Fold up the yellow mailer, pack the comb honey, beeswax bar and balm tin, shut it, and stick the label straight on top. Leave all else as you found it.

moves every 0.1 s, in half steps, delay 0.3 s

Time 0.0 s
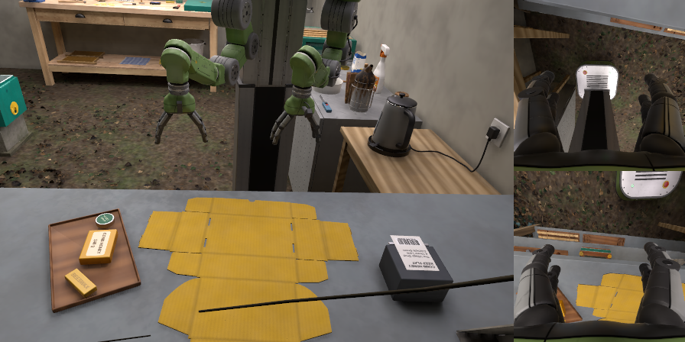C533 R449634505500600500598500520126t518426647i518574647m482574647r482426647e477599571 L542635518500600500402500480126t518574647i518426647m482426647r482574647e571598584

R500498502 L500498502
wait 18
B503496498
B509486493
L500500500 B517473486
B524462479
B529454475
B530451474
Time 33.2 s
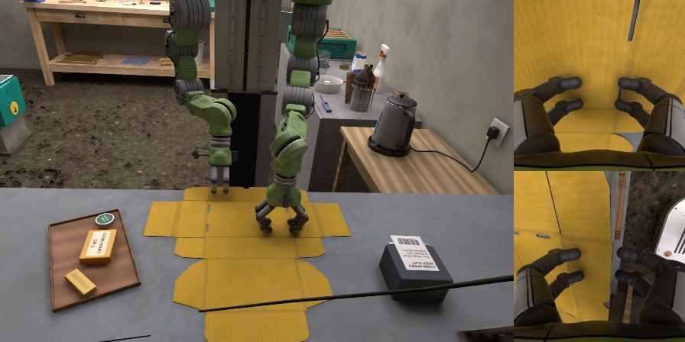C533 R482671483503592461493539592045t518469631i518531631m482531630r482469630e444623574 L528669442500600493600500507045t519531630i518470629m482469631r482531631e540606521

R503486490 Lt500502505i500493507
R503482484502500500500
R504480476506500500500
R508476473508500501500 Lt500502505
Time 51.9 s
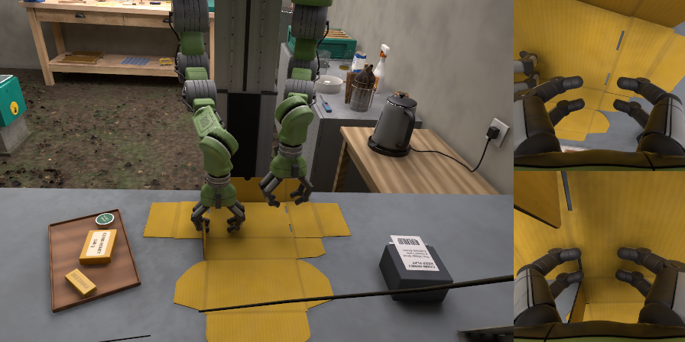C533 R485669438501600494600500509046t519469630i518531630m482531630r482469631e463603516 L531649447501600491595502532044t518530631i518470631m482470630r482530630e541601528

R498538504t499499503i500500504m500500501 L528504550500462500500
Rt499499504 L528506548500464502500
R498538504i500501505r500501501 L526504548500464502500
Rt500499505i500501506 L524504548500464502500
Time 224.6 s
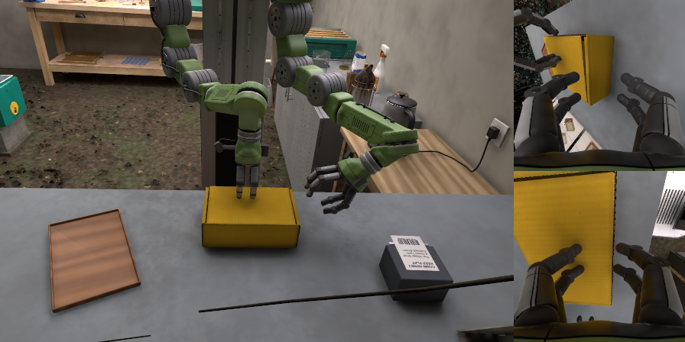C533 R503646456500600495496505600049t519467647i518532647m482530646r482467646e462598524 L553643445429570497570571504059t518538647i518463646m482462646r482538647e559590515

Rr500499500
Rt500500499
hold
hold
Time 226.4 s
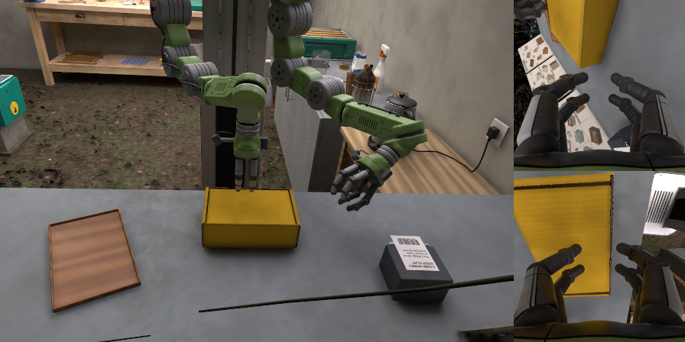C533 R501638455500600500496500600049t518467646i518532647m482533647r482467647e462591520 L569640442433561457556579525031t518523646i518476645m482477645r482523645e561599528

R460494464496500500500 L536496494490464507500m500499500
R458494463496500500500t500500501 L534496494491464509500
R456496463 L536496494491464509500
R456496463496500500500 L538496494488464507500
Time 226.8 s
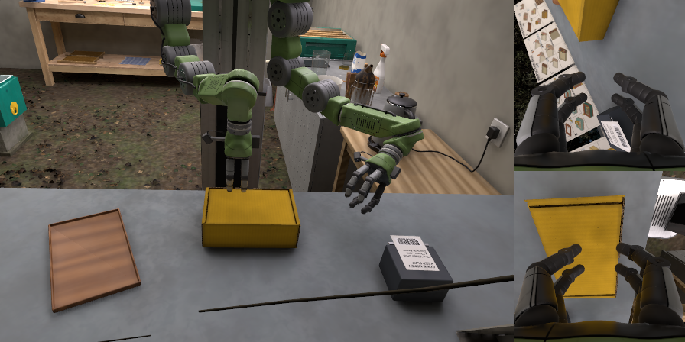C533 R495636449500600499495501600049t518467646i518532647m482533647r482467647e460589517 L578640439444553437543584533040t518528647i518472647m482473646r482528646e560604535

R458496465 L538496494488464507500
R458496465496498500500 L536496494491464509500
R456494463 L536496494491462509500
R460496466496500498500 L536496494490462507500
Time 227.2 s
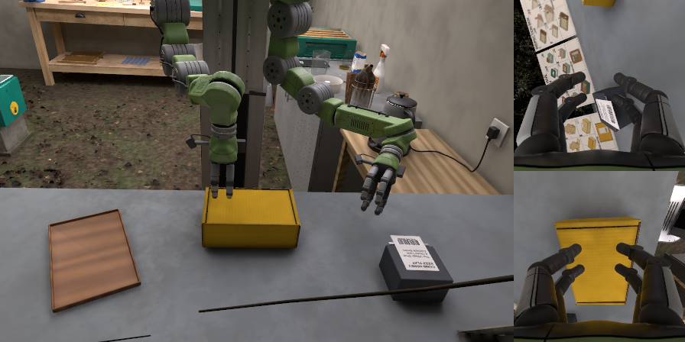C533 R488635442500600498495502600050t518467647i518532647m482533647r482467647e457588512 L585639437457547423530588536040t518528647i518472647m482472646r482528646e556608540

R464496470496500498500 L534496492490464507500
R468496476496500500500 L534496492490466507500
R475494480 L532496494492468506500
R483498489 L524496497494474504500
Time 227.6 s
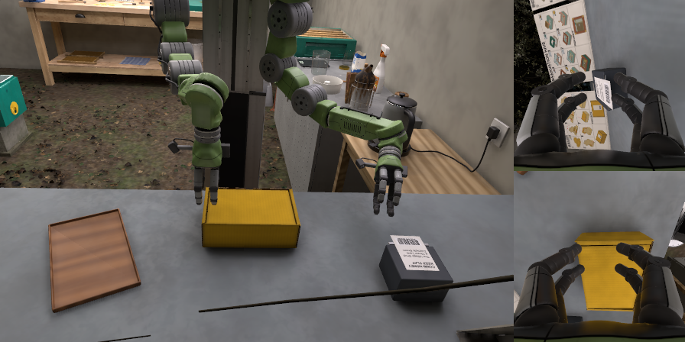C533 R478634432500600495494505600049t518467647i518533647m482533647r482467647e453586507 L595638435480538410513592536040t518528647i518472647m482472646r482528646e552611545

R490498495498500500500 L514496497494482502500
R494500498 L506498500496490502500
hold
hold
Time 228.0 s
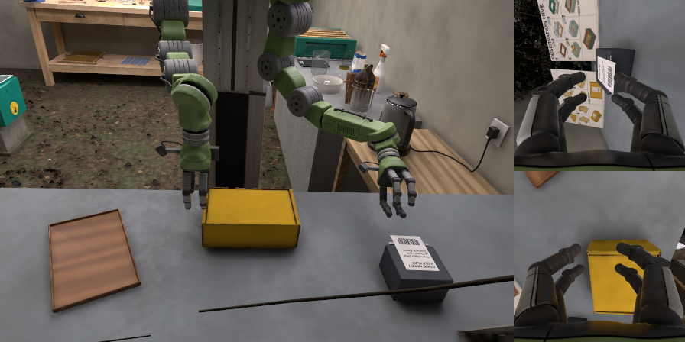C533 R473634427500600494494506600049t518467647i518533647m482533647r482467647e451585505 L603638433499533406501595533040t518528647i518472647m482472646r482528646e549613547

hold
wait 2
R496496506
R496494508 L496498500
hold
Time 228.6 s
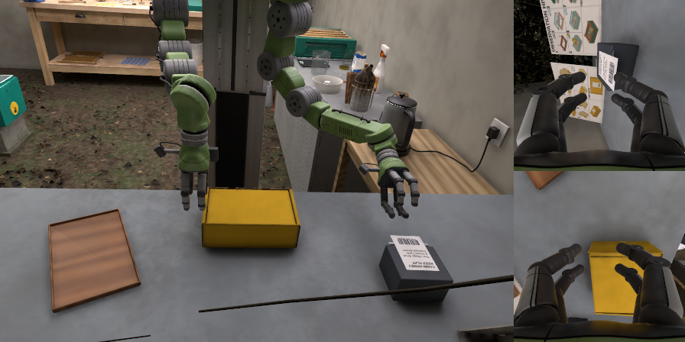C533 R472634427500600493494507600049t518467647i518533647m482533647r482467647e451585504 L604638432502531405499595531040t518528647i518472647m482472646r482528646e548613547

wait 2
Rt500499500i500502500m500501500r500499500
Rt500491502i500510502m500510502r500491502
Rt500479503i500524503m500524503r500476503
Rt500467500i500530501m500534500r500466500
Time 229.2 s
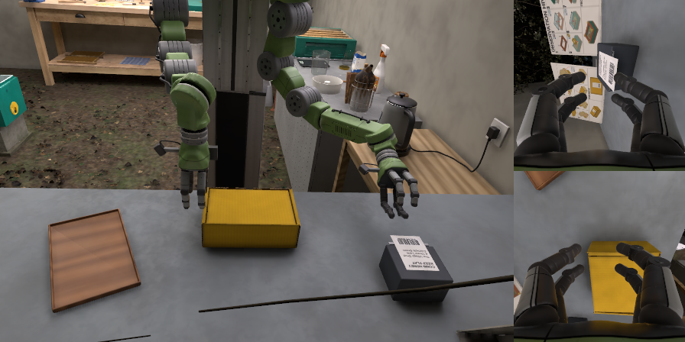C533 R472634427500600493494507600050t518467647i518533647m482533647r482467647e451585505 L604638432502531405499595531040t518528647i518472647m482472646r482528646e548613547

Rt500472498i500529498m500530497r500470497
Rt500481497i500520497m500519497r500481497
Rt500492498r500491498
Rt500496499i500504499
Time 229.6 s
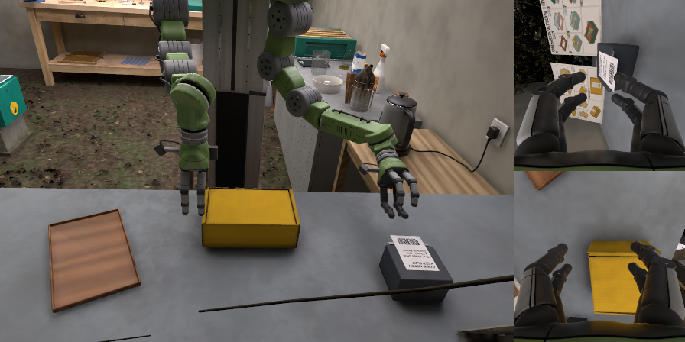C533 R472634427500600493494507600104t518439649i518559649m482561649r482439650e451585505 L604638432502531405499595531040t518528647i518472647m482472646r482528646e548613547

hold
hold
Rt500506500i500496500m500495500r500504500 L500510500
Rt500506500i500495500r500505500 L500526494
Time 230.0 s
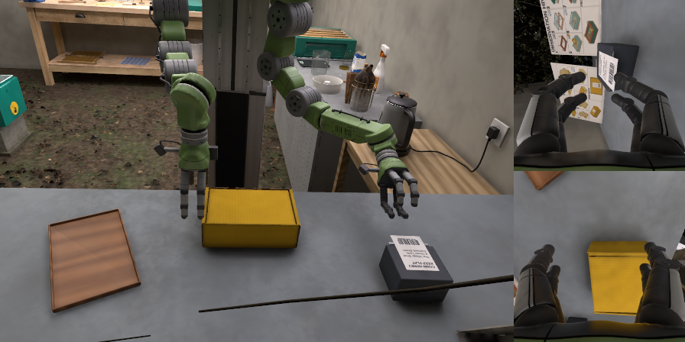C533 R472634427500600493494507600126t518426647i518574647m482574647r482426647e451585505 L604638432502531405499595531040t518528647i518472647m482472646r482528646e548614547

Rt500505500 L497542488
Rt500503500i500496500m500497500r500504500 L497550480
Rt500503500i500496500m500496500r500504500 L498540474
Rt500503500i500496500r500504500 L500524468
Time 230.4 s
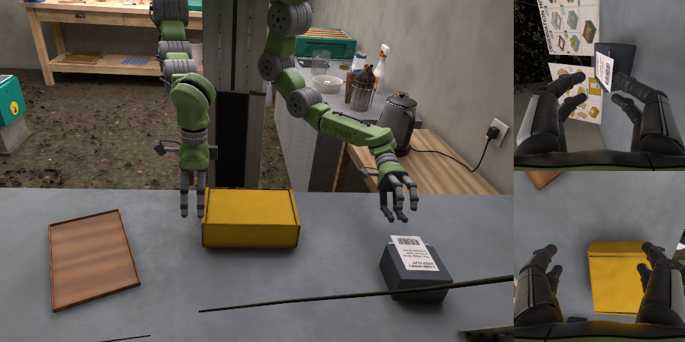C533 R472634427500600493494507600124t518430647i518570647m482570647r482430647e451585505 L604640431502531405499595531040t518528647i518472647m482472646r482528646e549614546

R496498504t500503500i500496500m500497500r500504500 L500508466
Ri500496500m500497500r500504500 L498502468
Rt500502499i500497499m500497499r500503499 L499500476
Rt500503499i500497499m500497499r500503499 L499500486
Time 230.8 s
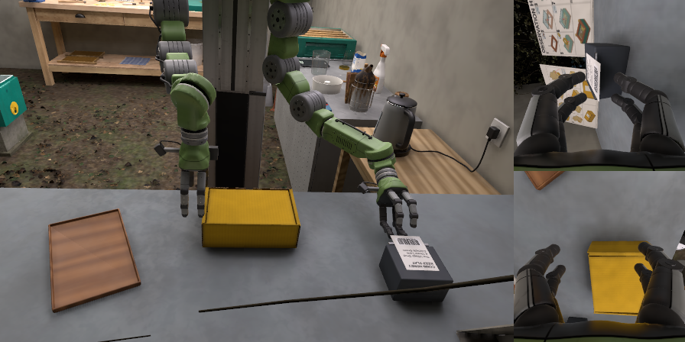C533 R472634427500600493494507600113t518435647i518564647m482565647r482435647e451585505 L604649424502531405499595531040t518528647i518472647m482472646r482528646e552616542

Rt500503500i500496500m500497500r500504500 L498498494
Rt500504500i500495500m500495500r500505500
Rt500504500i500495500m500495500r500505500
Ri500495500m500496500r500505500
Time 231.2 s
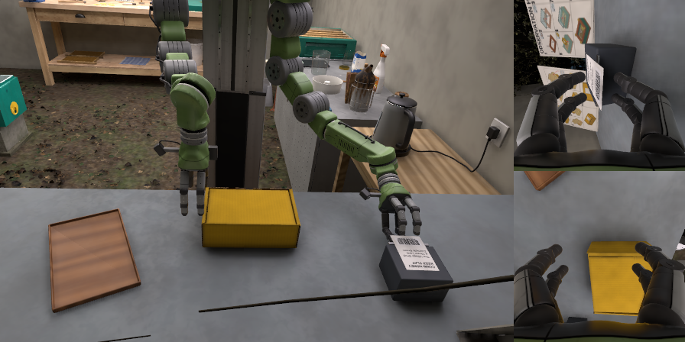C533 R472634427500600493494507600105t518439646i518560646m482561647r482440646e451585505 L604650419502531405499595531040t518528647i518472647m482472646r482528646e554615537

R498498502t500503500i500495500m500495500r500505500
Rt500503500i500495500m500495500r500505500
Rt500503500i500495500m500495500r500505500
Rt500504500i500495500m500495500r500505500
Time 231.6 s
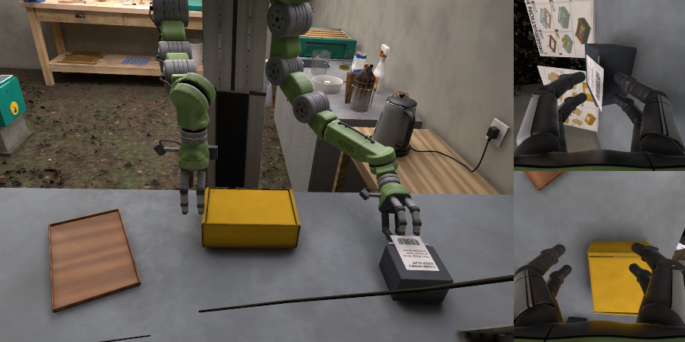C533 R472634428500600493494507600095t518443646i518554647m482556647r482446647e451585505 L604650419502531405499595531040t518528647i518472647m482472646r482528646e554615537

Rt500504500i500495500m500495500r500505500
Rt500504500i500495499m500495500r500505499
Rt500504500i500495497m500495500r500505497
Rt500504500i500494494m500495498r500506495
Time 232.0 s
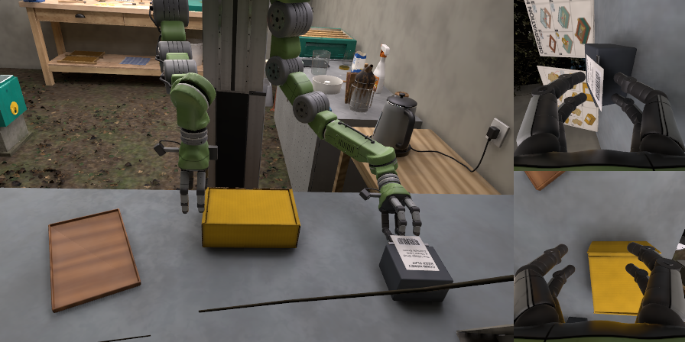C533 R472634427500600493494507600084t518447646i518548646m482550647r482452646e451585505 L604650419502531405499595531040t518528647i518472647m482472646r482528646e554615537

Rt500504500i500494493m500495496r500506493
Rt500504500i500495493m500494493r500505493
Rt500505498i500496493m500495493r500504493
Rt500505495i500496493m500496493r500504493
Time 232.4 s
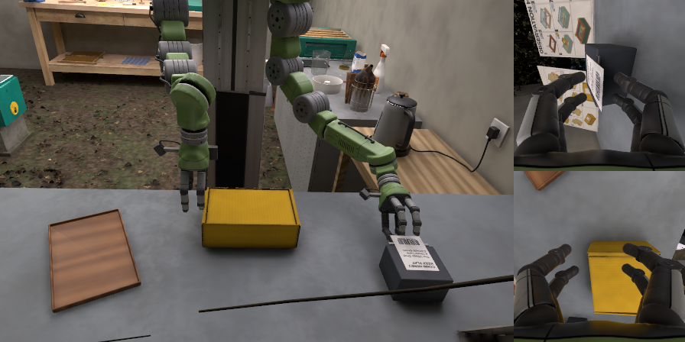C533 R472634427500600493494507600071t518453646i518540642m482543645r482460642e451585505 L604650419502531405499595531040t518528647i518472647m482472646r482528646e554615537

Rt500506493i500495494m500496493r500504494
Rt500505493i500495497m500496493r500505496
Rt500505493i500495498m500495495r500505498
Rt500504494i500496500m500495498r500504500
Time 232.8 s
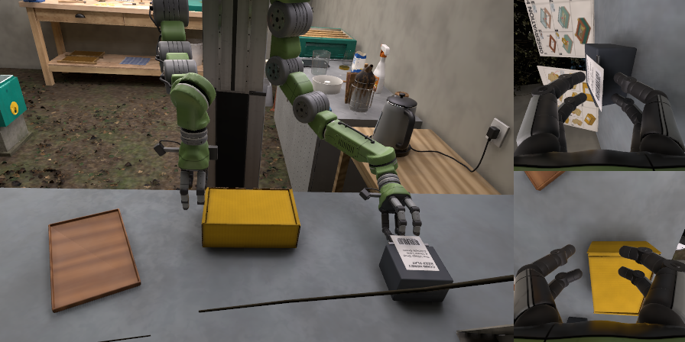C533 R472634427500600493494507600058t518459643i518534633m482536637r482466633e451585505 L604650419502531405499595531040t518528647i518472647m482472646r482528646e554615537

Rt500504494i500495500m500495499r500505500
Rt500504496i500495500m500495500r500505500
Rt500504498i500495500m500495500r500505500
Rt500504499i500495500m500495500r500505500
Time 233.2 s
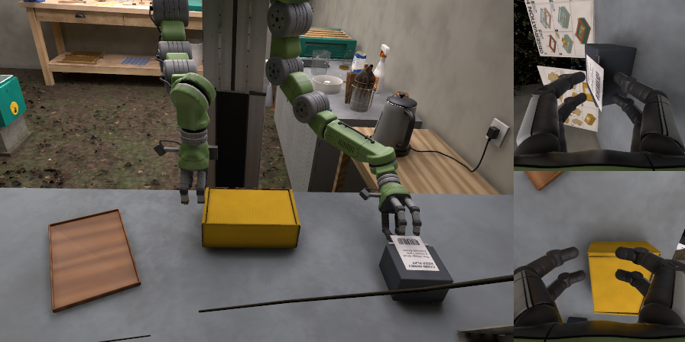C533 R472634427500600493494507600046t518466634i518528631m482530631r482472631e451585505 L604650419502531405499595531040t518528647i518472647m482472646r482528646e554615537

Rt500503500i500495500m500495500r500505500
Rt500506500i500495500m500495500r500505500
Rt500506500i500495500m500495500r500505500
Rt500506500i500495500m500495500r500505500
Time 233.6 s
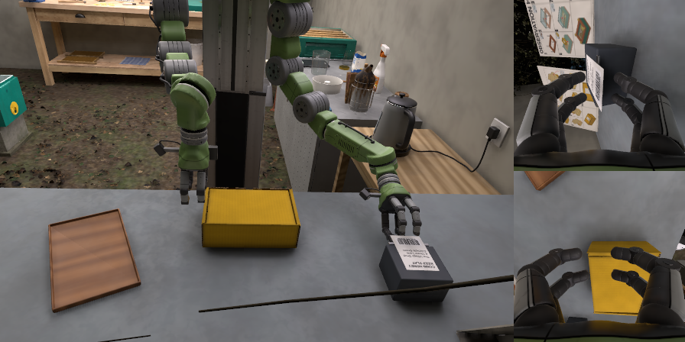C533 R472634427500600493494507600037t518470631i518523631m482525631r482477631e451585505 L604650419502531405499595531040t518528647i518472647m482472646r482528646e554615537

Rt500505500i500495500m500495500r500505500
Rt500504500i500495500m500495500r500505500
Rt500504500i500495500m500495500r500505500
Rt500505500i500495500m500495500r500505500
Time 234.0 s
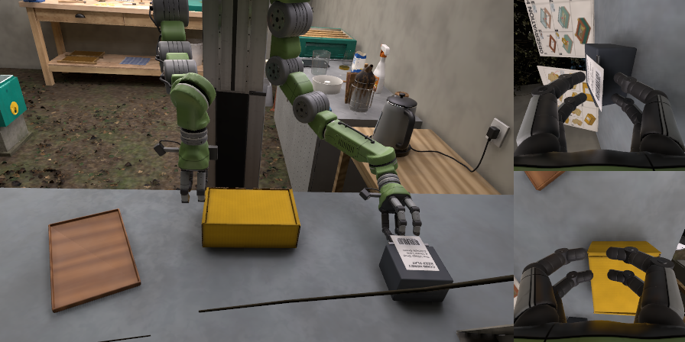C533 R472634427500600493494507600022t518478631i518516631m482518631r482483631e451585505 L604650419502531405499595531040t518528647i518472647m482472646r482528646e554615537

Rt500505500i500495500m500495500r500505500
Rt500505500i500495500m500495500r500505500
Rt500505500i500495500m500495500r500505500
Rt500505500i500496500m500495500r500504500
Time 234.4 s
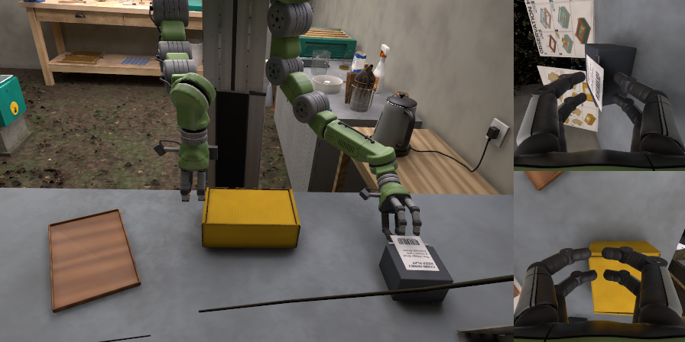C533 R472634427500600493494507600012t518482631i518511631m482513631r482489631e451585505 L604650419502531405499595531040t518528647i518472647m482472646r482528646e554615537

Rt500505500m500495500r500503500
Rt500505500 Lt500495500i500505500m500505500r500495500
Rt500505500m500497499
Rt500501499i500497499m500496498r500504498 Lt500495500i500505500m500505500
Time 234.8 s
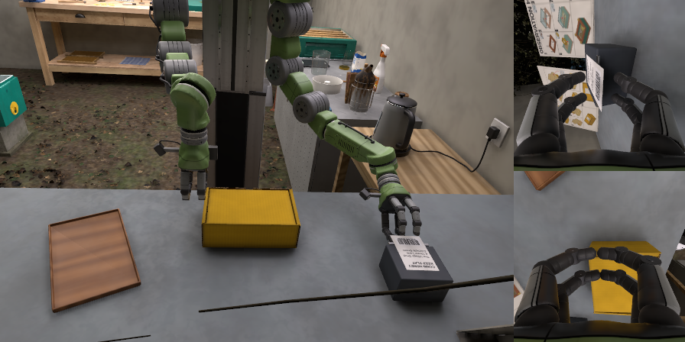C533 R472634427500600493494507600000t518489631i518505631m482508631r482494631e451585505 L604650419502531405499595531040t518528647i518472647m482472646r482528646e554615537

Rt500502498i500495497m500494497r500506497 Lt500495500i500505500m500505500r500495500
Lt500495500i500505500m500505500
Lt500495500i500505500m500505500r500496500
Lt500495500i500505500m500505500r500496500
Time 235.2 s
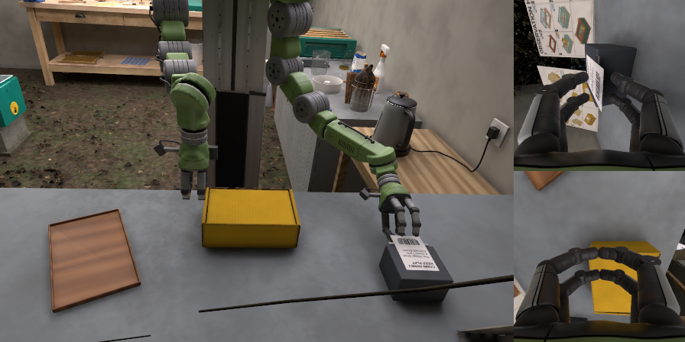C533 R472634427500600493494507600000t518493632i518506632m482507632r482494632e451585505 L604650419502531405499595531031t518523647i518476647m482477646r482524646e554615537

Lt500495500i500505500m500505500r500496500
Rm500495497r500505497 Lt500495500i500505500m500505500r500496500
Rr500504497 Lt500495500i500505500m500505500r500495500
Ri500497498m500496497 Lt500495500i500505500m500505500
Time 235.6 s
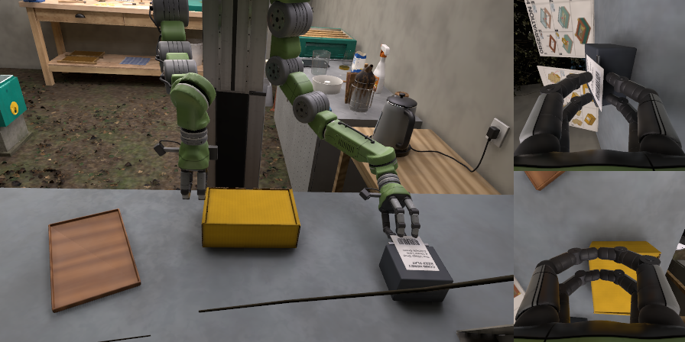C533 R472634427500600493494507600000t518492631i518505631m482506632r482494632e451585505 L604650419502531405499595531017t518516647i518483647m482483646r482518646e554615537

Rt500502498 Lt500495500i500505500m500505500r500495500
Lt500495500i500506500m500505500r500495500
Lt500495500i500506500m500505500r500495500
Rr500503498 Li500505500m500505500r500495500
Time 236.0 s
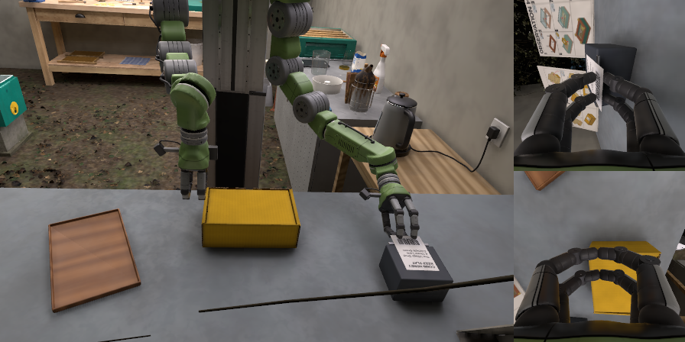C533 R472634427500600493494507600000t518492631i518505631m482506631r482494631e451585505 L604650419502531405499595531005t518510647i518489647m482489647r482513646e554615537

Rt500501499m500497498 Lt500500499i500500499r500495500
Lt500497499i500505498m500504499r500498499
Lt500491496i500513494m500511494r500491495
Lt500486493i500520490m500517490r500484491
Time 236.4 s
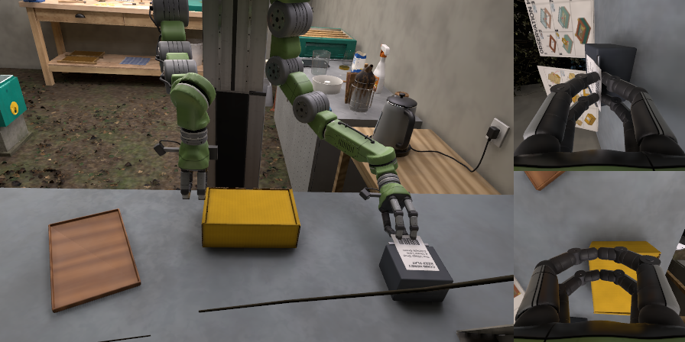C533 R472634427500600493494507600000t518492630i518505631m482506631r482494631e451585505 L604650419502531405499595531000t518506647i518492648m482493647r482508647e554615537

Rr500503498 L498496502t500485492i500522489m500520489r500482490
L498494502i500521489r500483491
L498490504500498500500m500519490
Ri500498498 L498484504
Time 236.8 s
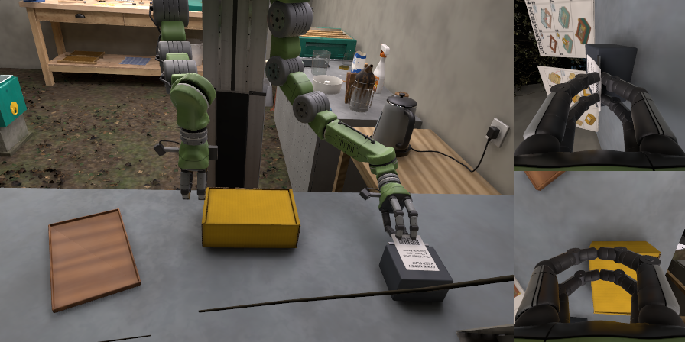C533 R472634427500600493494507600000t518492631i518504630m482506631r482494631e451585505 L604650419502531405499595531000t518506647i518493647m482494646r482506646e554615537

Rm500498498r500502498 L498478504i500520490
L498470506r500484492
L498464508
L498458506
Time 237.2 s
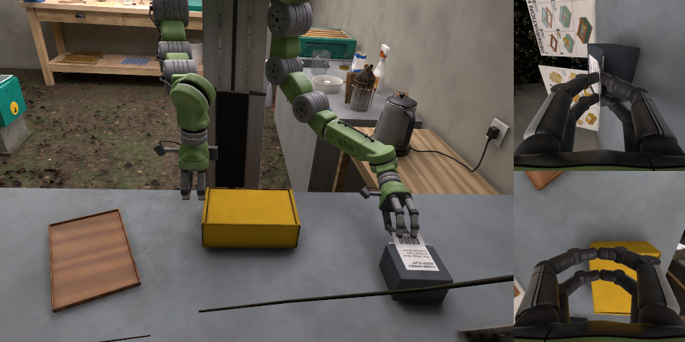C533 R472634427500600493494507600000t518492630i518504630m482506631r482494631e451585505 L604648419503531405499595531000t518505646i518494647m482495646r482506645e554614537

L498456504
L498458504
L498462506498500500500
L496472506
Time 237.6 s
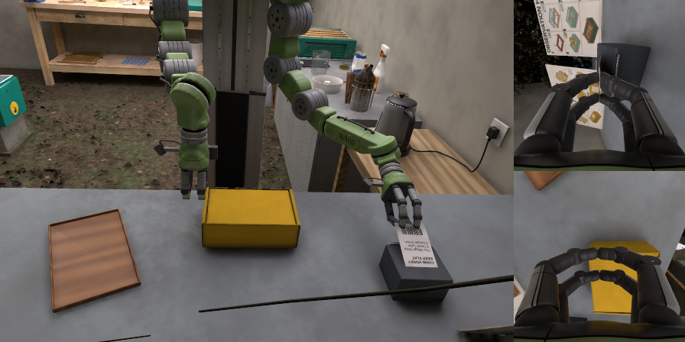C533 R472634428500600493494507600000t518492630i518505630m482506630r482494630e451585505 L604642420503531405499595531000t518505646i518494647m482495646r482506645e553613539

L498482504
L498490502
hold
hold
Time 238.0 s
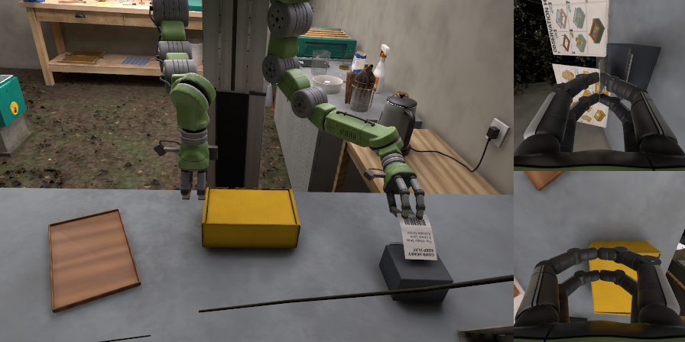C533 R472634427500600493494507600000t518492630i518505630m482506630r482494630e451585505 L604634421503531405499595531000t518505646i518494647m482495646r482506645e552611540

hold
Re500496498 Le502512498
hold
hold
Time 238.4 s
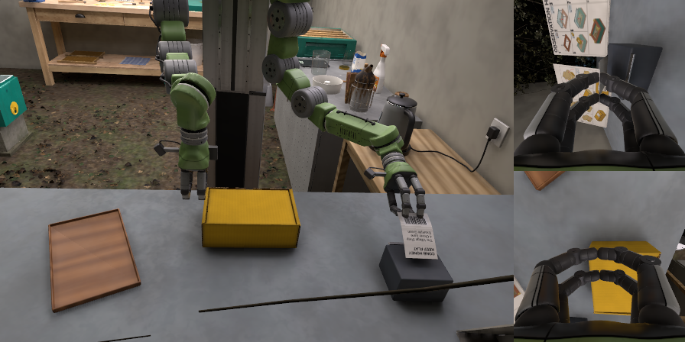C533 R472634427500600493494507600000t518492630i518505630m482506630r482494630e451585505 L604634421503530405499595530000t518505646i518494647m482495646r482506645e552611540

Rt500501499
hold
L484496499
Ri500498499 L466496496
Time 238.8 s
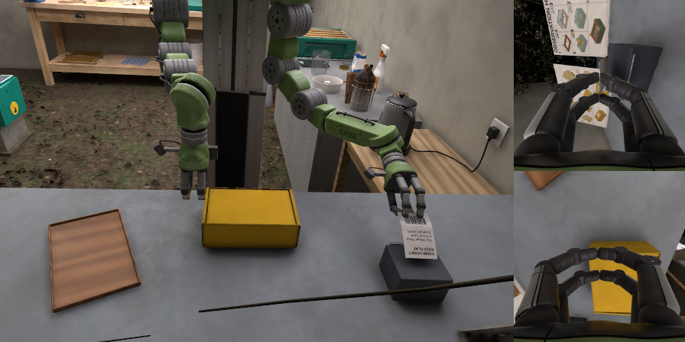C533 R472634427500600493494507600000t518492630i518505630m482506630r482494630e451585505 L604634421503530405499595530000t518505646i518494647m482495646r482506645e552613540

L435494490
L411494485502500500500
L393492483
L387492481
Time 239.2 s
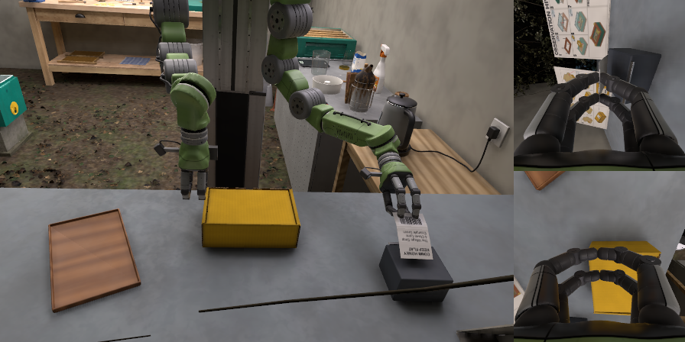C533 R472634427500600493494507600000t518492630i518505630m482506630r482494630e451585505 L600634420503531405499595531000t518505646i518494647m482495646r482506645e550613540

L387492487500498500500
L385494495
L384492505502500500500
L385492515
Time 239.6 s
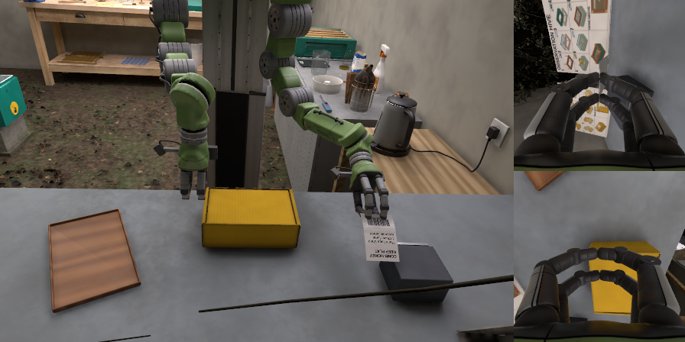C533 R472634427500600493494507600000t518492630i518505630m482506630r482494630e451585505 L577632416504532405499595532000t518505646i518494647m482495646r482506645e542613544

L385492521
Rr500502499 L385492527502500500500
L390492535
L397494544
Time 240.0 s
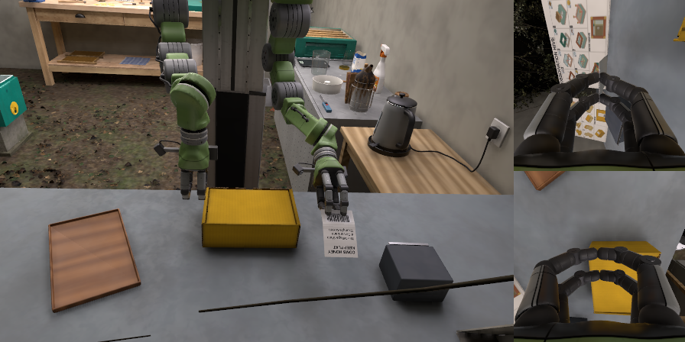C533 R472634427500600493494507600000t518492630i518505630m482506630r482494630e451585505 L553631417505533406498594533000t518505646i518494647m482495646r482506645e534611551

L399494552502500502500
L403494558
L408492566
L414494573502500500500
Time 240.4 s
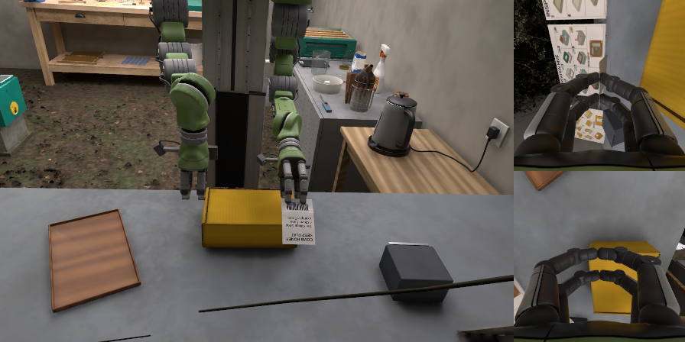C533 R472634427500600493494507600000t518492630i518505630m482506630r482494630e451585505 L530630425505534406498594534000t518505646i518494647m482495646r482506645e530609560

L423494581
L431494582502498500500
Rr500501499 L446496567
Rm500499499 L463498546502500500500
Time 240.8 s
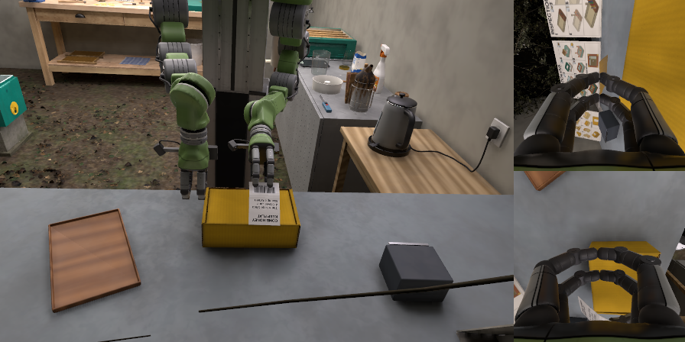C533 R472634427500600493494507600000t518492630i518505630m482506630r482494630e451585505 L513629437505536407498593535000t518505646i518494647m482495646r482506645e532610570

Rm500499498 L482500525
Li500520489r500485493
Rm500498499r500502499
hold
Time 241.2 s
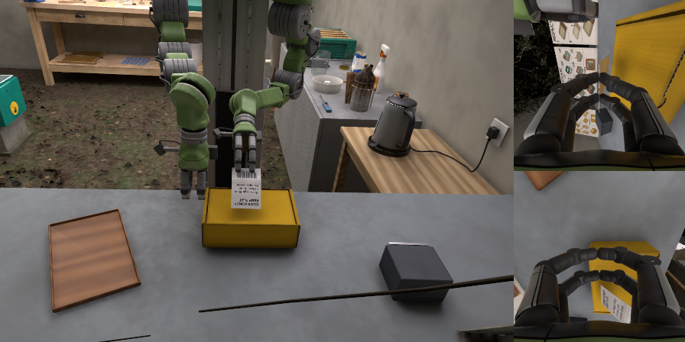C533 R472634428500600493494507600000t518492630i518505630m482507630r482493630e451585505 L501628452506537407498593537000t518505646i518494647m482495646r482506645e536610576

hold
hold
hold
Rr500502499 L500502504
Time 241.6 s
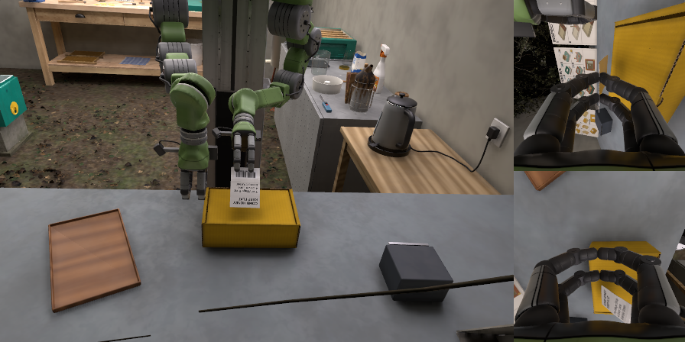C533 R472634427500600493494507600000t518492630i518505630m482507630r482493630e451585505 L501628452506537407498593537000t518505646i518494647m482495646r482506645e537609577

hold
L498500502
Rt500502499
hold
R504500504 L500502502
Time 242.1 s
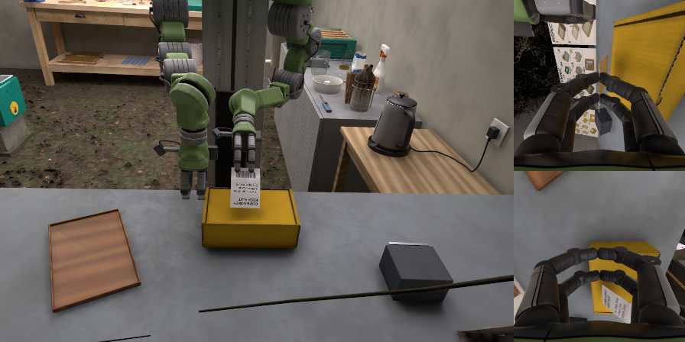C533 R472634427500600493494507600000t518492630i518505630m482507630r482493630e451585505 L501628452506537407498593537000t518505646i518494647m482495646r482506645e537610577

R520504505m500497499 L500510500
R544508505r500503499 L500520498
R573514508 L500534496
R593518508 L500542496
